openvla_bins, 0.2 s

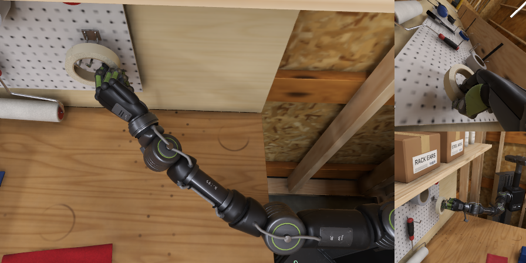R -184 -131 681, -6 -88 47, -86 -20 -48, 13, tips 16 36 112, 24 64 113, 7 66 114, -12 48 55, -26 46 51. Camera 806, 2 -48 -88

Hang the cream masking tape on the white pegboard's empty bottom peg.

128 128 128 128 128 128 39 128 126 128 128 130 128 128 130 128 128 128 128 128 128 128
